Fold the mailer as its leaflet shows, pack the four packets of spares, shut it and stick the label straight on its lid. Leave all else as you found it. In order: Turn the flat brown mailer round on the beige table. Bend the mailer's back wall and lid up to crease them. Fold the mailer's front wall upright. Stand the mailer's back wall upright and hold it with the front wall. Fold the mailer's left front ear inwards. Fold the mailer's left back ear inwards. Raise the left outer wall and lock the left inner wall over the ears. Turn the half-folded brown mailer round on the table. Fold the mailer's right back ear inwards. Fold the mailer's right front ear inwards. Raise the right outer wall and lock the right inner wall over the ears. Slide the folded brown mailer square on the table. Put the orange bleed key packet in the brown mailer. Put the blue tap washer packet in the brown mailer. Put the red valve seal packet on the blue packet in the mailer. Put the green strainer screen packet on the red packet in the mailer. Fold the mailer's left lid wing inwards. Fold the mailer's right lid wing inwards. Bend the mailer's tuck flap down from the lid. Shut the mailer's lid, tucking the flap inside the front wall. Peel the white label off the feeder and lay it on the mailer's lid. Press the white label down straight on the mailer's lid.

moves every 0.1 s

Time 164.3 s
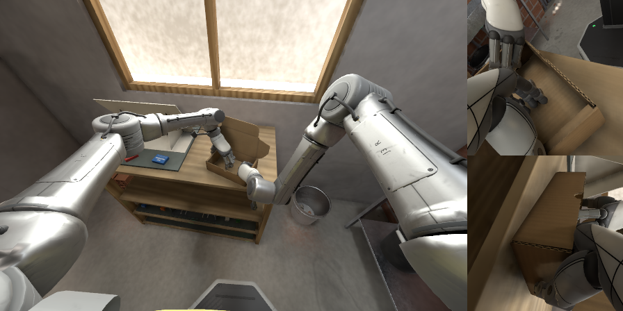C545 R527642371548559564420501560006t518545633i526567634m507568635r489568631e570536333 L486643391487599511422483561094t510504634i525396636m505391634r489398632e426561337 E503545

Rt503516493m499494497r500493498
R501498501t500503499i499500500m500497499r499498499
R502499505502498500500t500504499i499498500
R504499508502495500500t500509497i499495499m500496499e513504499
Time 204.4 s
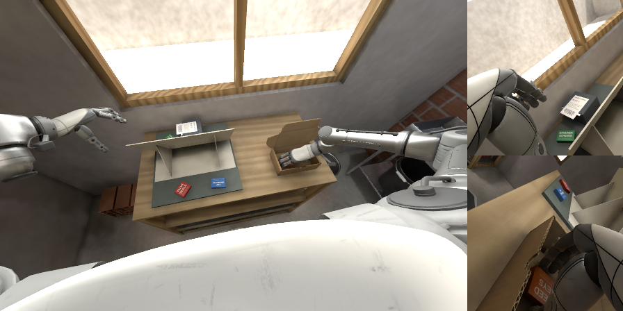C558 R579679355483597520403488478056t513514634i524585635m507586635r488587632e641571300 L400601341524595519472525407100t509507634i525391636m506391635r489390632e349526233 E489558

R500495500481499505500
R500495499481499506500t500501500
R496496498486499507500
R491496497491499509500t500501500e488513509
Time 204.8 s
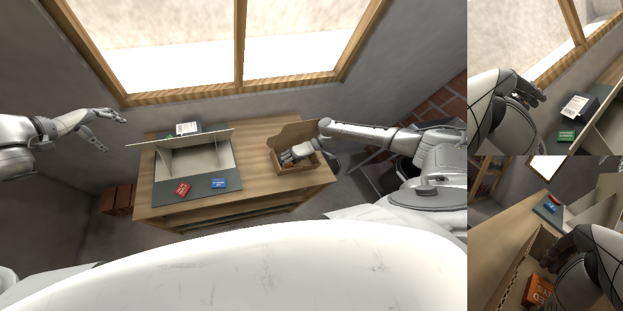C558 R577678354474597497405474480055t513514634i524585635m507586635r488587632e636576304 L400602340524595519472525407100t509507634i525391636m506391635r489390632e349526233 E489558

R488496497494499511500t500501500
R488494497496500510500
R495484498499500502500
R504470500502500492500
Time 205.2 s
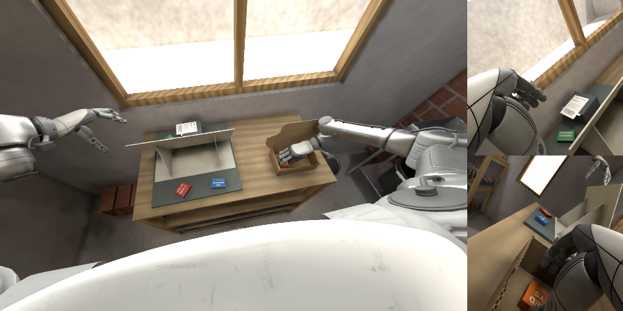C558 R573675353465593493408464481055t513515634i524585635m507586635r488587632e634578305 L400602340524595519472525407100t509507634i525391636m506391635r489390632e349526233 E489558

R507462500503500486500
R502461498503501485500e514451502
R493469494503505486500
R485478489502509489500
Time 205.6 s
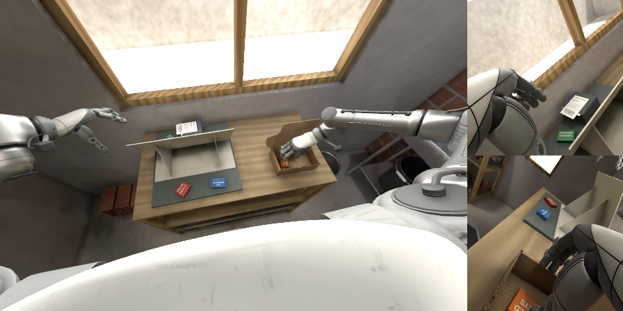C558 R574660352487599498402487485055t513515634i524585635m507586635r488587632e641559305 L400602341524595519472525407100t509507634i525391636m506391635r489390632e349526233 E489558

R476489484502514493500
R472496481502517496500
R474499482501515498500
R480499486501512499500
